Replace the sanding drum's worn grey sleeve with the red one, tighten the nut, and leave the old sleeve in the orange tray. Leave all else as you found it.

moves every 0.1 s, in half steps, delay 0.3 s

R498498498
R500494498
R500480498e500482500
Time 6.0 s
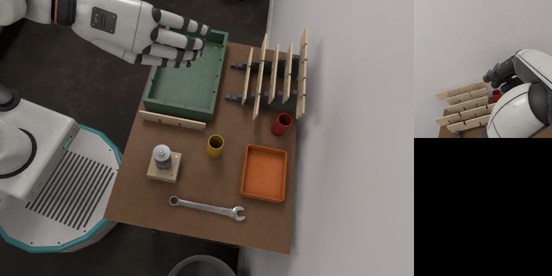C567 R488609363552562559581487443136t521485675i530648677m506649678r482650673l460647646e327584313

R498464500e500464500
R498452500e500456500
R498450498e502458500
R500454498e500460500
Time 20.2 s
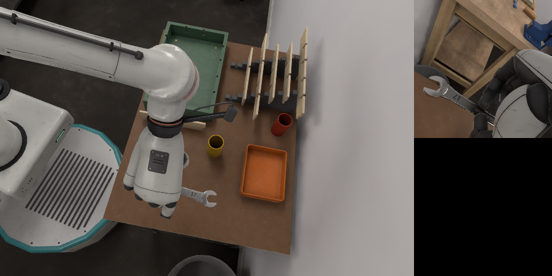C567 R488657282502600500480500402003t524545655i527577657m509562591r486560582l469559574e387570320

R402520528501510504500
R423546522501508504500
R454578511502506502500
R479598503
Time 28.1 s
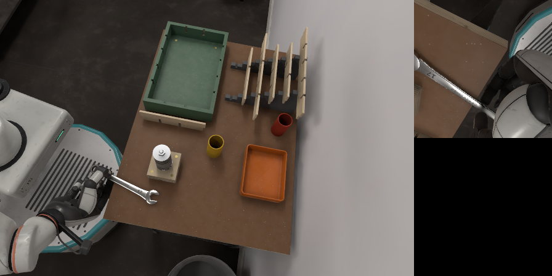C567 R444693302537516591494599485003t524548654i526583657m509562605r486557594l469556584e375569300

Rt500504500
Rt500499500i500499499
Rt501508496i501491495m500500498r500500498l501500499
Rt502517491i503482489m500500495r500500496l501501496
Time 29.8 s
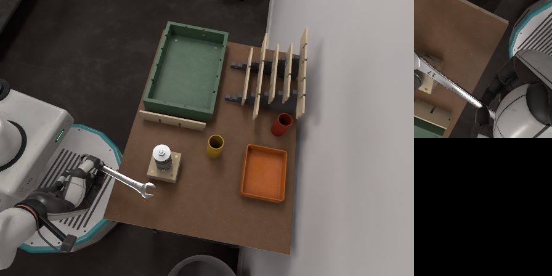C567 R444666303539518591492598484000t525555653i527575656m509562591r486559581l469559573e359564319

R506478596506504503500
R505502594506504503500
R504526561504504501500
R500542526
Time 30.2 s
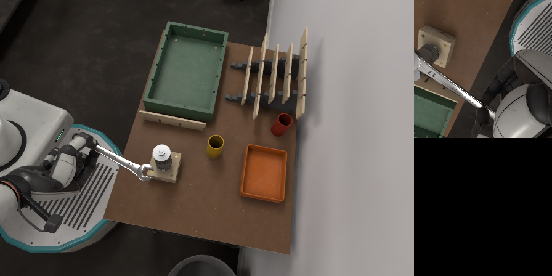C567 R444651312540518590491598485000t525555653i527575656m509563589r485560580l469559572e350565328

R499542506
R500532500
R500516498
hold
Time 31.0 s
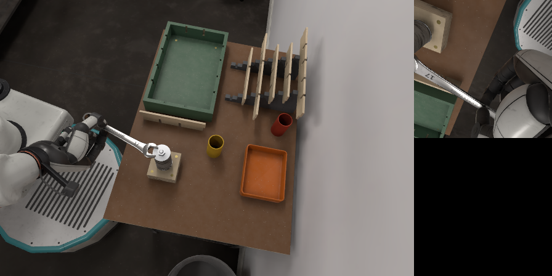C567 R445660326542516589489599488000t524555653i527574656m509563589r485560580l469559572e346565329

R507500495
R511498496500498500500
R511498498
R511498498
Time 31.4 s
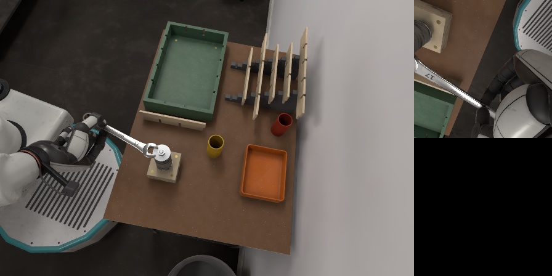C567 R445660326541516590489599487000t524555653i527574656m509563589r485560580l469559572e347565329

R511498498
R511498496
R509500495
R509500497
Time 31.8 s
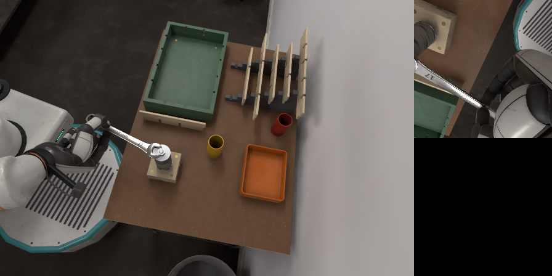C567 R448660325540516590489599487000t524555653i527575656m509563589r485560580l469559572e349565327

R506498499
hold
hold
R500500500
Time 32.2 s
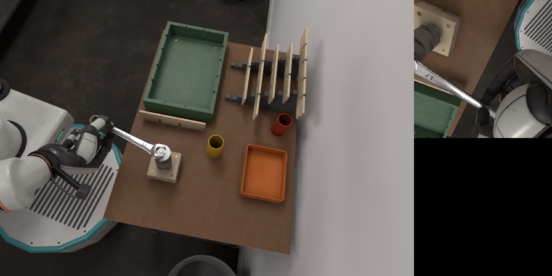C567 R450660325540516590489599487000t524555653i527575656m509563589r485560580l469559572e351564325

hold
R500498498
hold
R499498494498496498500
R496498489498490498500
R494500485500488500500
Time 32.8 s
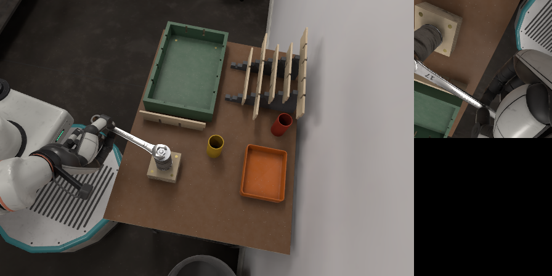C567 R451660325541516590489599487000t524555653i527575656m509563589r485560580l469559572e351564325

R495500483502488500500
R495498483500486500500
R493498479500486500500
R494500477500484498500
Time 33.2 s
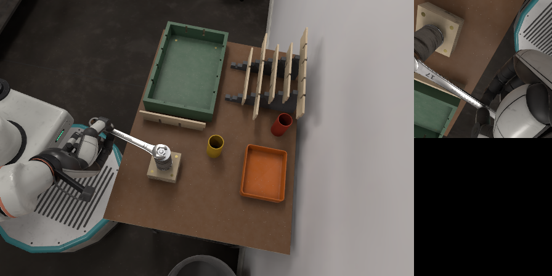C567 R450660323535517592490599486000t524555653i527575656m509563589r485560580l469559572e354564323

R494500475500484498500
R495498471500482500500
R495498467500478500500
R496500463500476498500
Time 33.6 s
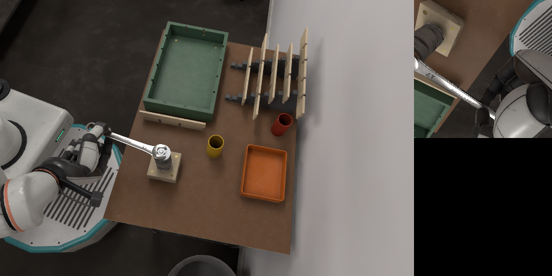C567 R448660320523516596492599485000t524555654i527574657m509563589r485560580l469559572e361564318

R498500461500474498500
R501498460500472498500
R503498458500470500500
R505498456500468500500
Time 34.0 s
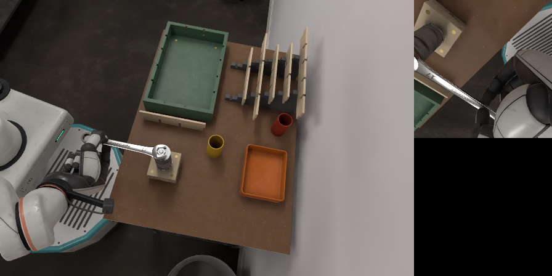C567 R446660314510517598494599484000t524555654i527574657m509563589r485560580l469559572e367565313

R509500459502466498500
R510500461502468498500
R512498463502468500500
R516498464502468500500
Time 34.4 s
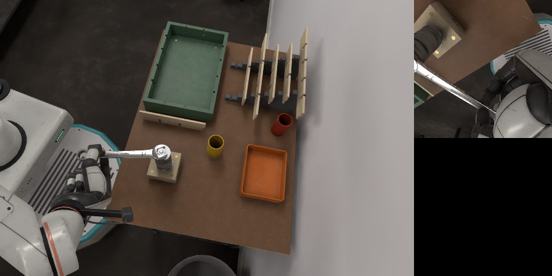C567 R446660304485517597498598482000t524555654i527574657m509563589r485560580l469559572e380569303

R518500464502468498500
R512498478502476498500
R503498496500494498500
R497498508
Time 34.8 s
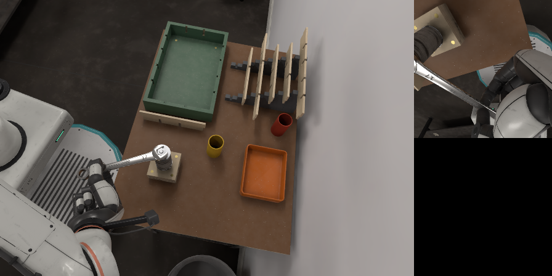C567 R447660296464517592501598483000t524555654i527575657m509563589r485560580l469559572e389574297

hold
R500498502500502500500
hold
hold
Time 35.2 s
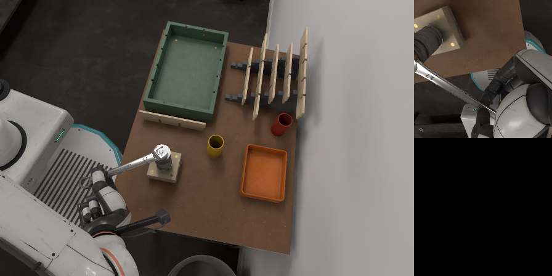C567 R448660293456517588503598483000t524555654i527574657m509563589r485560580l469559572e392576296

R491492494
R480484487
R480472487
R485464491
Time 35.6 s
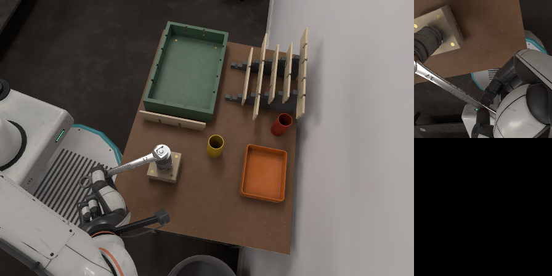C567 R448660293457517589503599483000t524555654i527574657m509563589r485560580l469559572e392576296

R488456498502506498500
R488454502502516498500
R489470508500526498500
R491490515500532498500
